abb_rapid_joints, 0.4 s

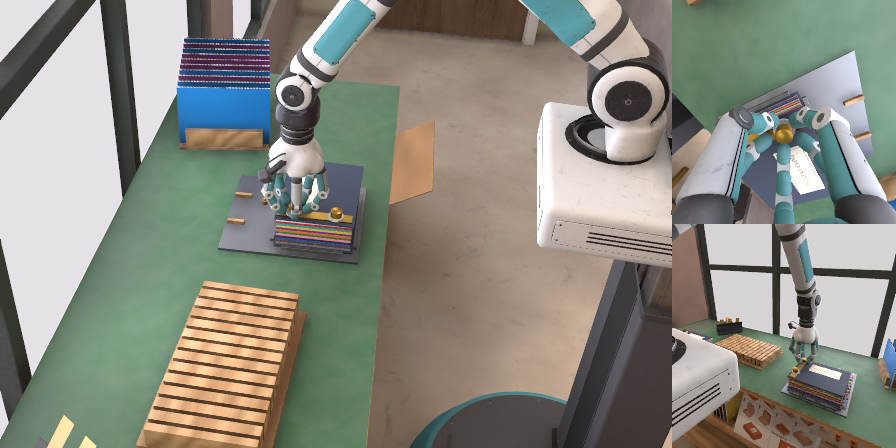R joints 3 45 103 1 32 72, 585 -23 99, 0 1 -100, 26 -97 -1, 31, tips 0 -24 146, 23 -8 147, 14 19 147, -14 19 147, -23 -7 146. Torso joints 784. Base. Camera 323 1270 1076, 11 -78 -61, -98 -18 6
MoveAbsJ [2.7,44.8,103.2,0.7,31.9,71.6], vmax, fine, tool0;
g_MoveTo 31.4;
Set_thumb [0.0,-23.8,146.4];
Set_index [22.5,-7.6,146.7];
Set_middle [13.8,19.2,146.5];
Set_ring [-14.1,19.0,146.5];
Set_little [-22.6,-7.1,146.0];
Set_torso [783.9];
Set_base [0.0,0.0,0.0];

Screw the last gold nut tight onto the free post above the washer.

MoveAbsJ [2.6,44.9,103.0,0.2,32.3,23.6], vmax, fine, tool0;
g_MoveTo 31.5;
Set_thumb [0.0,-23.9,146.4];
Set_index [22.8,-7.6,146.7];
Set_middle [13.9,19.5,146.8];
Set_ring [-14.1,18.9,146.5];
Set_little [-22.8,-7.0,146.0];
